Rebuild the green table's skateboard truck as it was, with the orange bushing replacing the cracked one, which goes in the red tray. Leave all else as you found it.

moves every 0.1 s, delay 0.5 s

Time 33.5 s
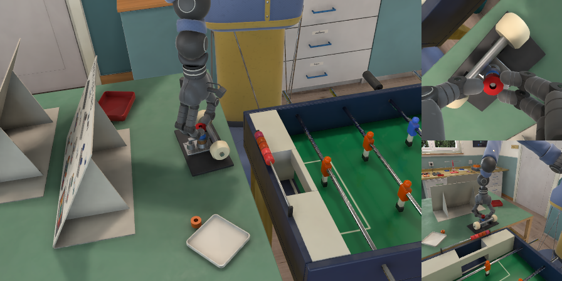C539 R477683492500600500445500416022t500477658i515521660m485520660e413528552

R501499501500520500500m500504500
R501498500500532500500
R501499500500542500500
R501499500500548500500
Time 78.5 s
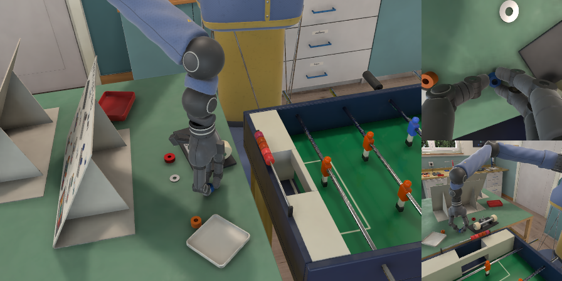C539 R482695448500600500533500594008t500486676i515515677m485516678e419575531

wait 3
Rt500515493i500490496m500487494
Rt500489500i500507499m500509500
Rt500489499m500508499
Rt500490498i500507498m500508498
Rt500496500i500510500m500505500
Rt500501502i500513502m500500502
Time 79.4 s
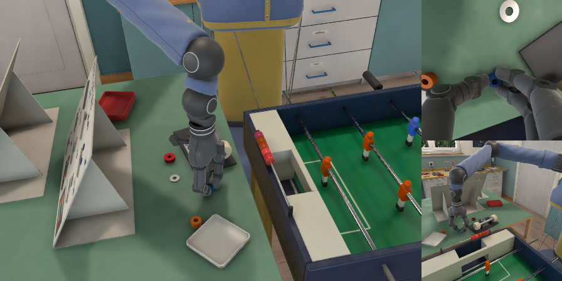C539 R482695448500600500533500594008t500485676i515515677m485516678e419575531

Rt500503502i500514502
Ri500509502m500497501
R500499501m500497500
hold
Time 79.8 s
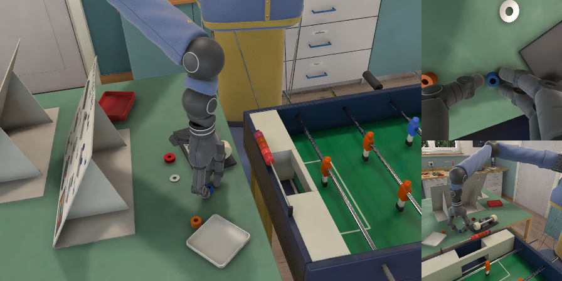C539 R482695448500600500533500594028t500475675i515526676m485525676e419575531

hold
hold
R501492501t500487500i500497500m500512500
R501484501500501500500t500478500i500506500m500521500
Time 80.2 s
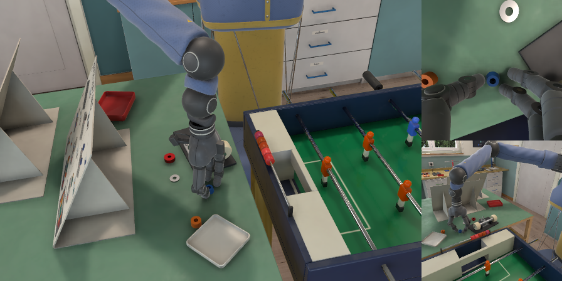C539 R482695448500600500533500594029t500478676i515536678m485522678e419575531

R501474502500505500500t500473500i500515500m500527500e502486502
R501467505501509500500t500477500i500519500m500524500e504475504
R501463510501512500500i500514500m500515500e499476506
R500463516501515500500e495474509
R499469522501517500500e490474512
R499474527501517499500e484482513
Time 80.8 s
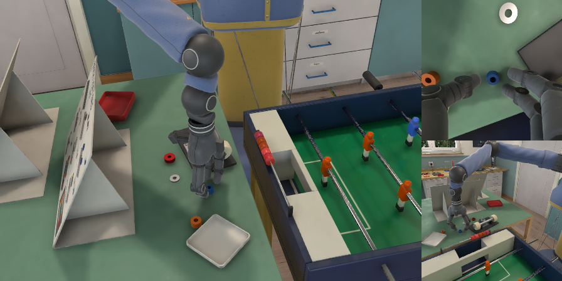C539 R482691448500600500534499594053t500462676i515538678m485536678e418571532

R498481531501517499500
R497487533501517499500e479492513
R498491535501517499500e482487514
R499495537502517499500e481493513
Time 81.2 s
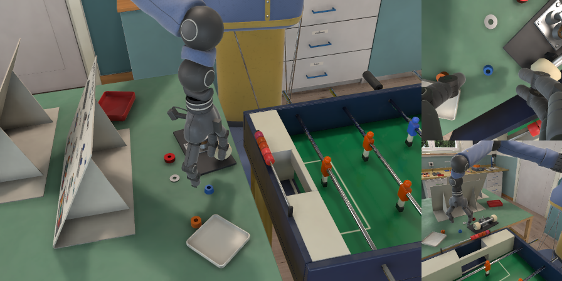C539 R481676453501600501552499585089t500444676i515555678m485555678e415558537

R498499537502517499500
R497502537501517499500
R497505536501515500500
R498507533501513500500
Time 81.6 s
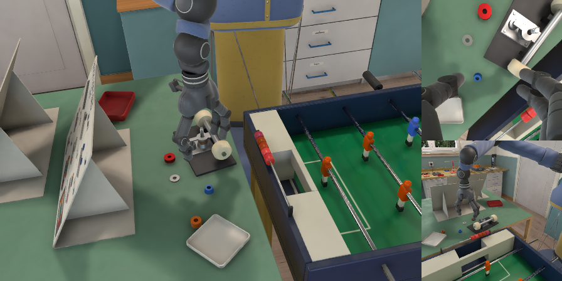C539 R480669466502600501572498569089t500443676i515555678m485555678e405552543

R500508524501510500500e488508505
R500507514501506500500e493504503
R500503506e496504501
hold
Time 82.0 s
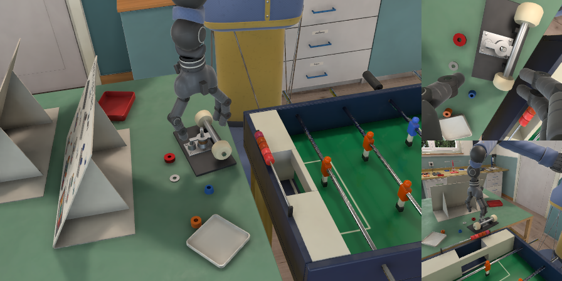C539 R478670482503600501588497548089t500443676i515555678m485555678e394554549

R501499501500500500500
hold
R501500501
R500505502
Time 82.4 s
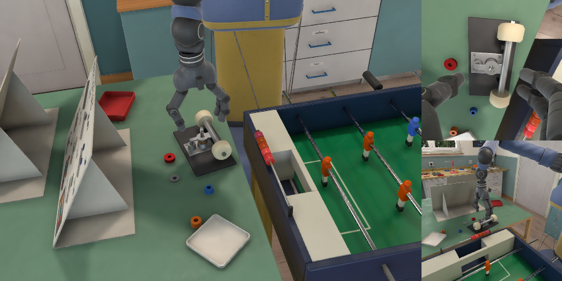C539 R478673491503600501593496536089t500443676i515555678m485555678e390555551

R500511502
R500517502
R501520502
R501519501
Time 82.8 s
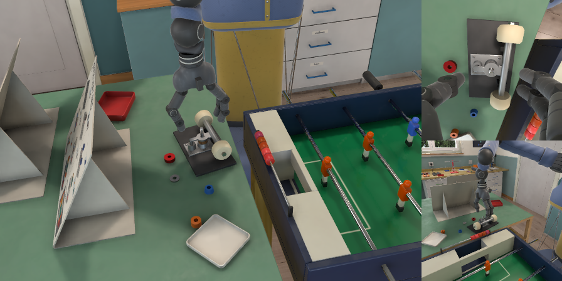C539 R478674491504600501593496536089t500443676i515555678m485555678e390556551

R501517501e501510496
R501513501
R501508501
hold
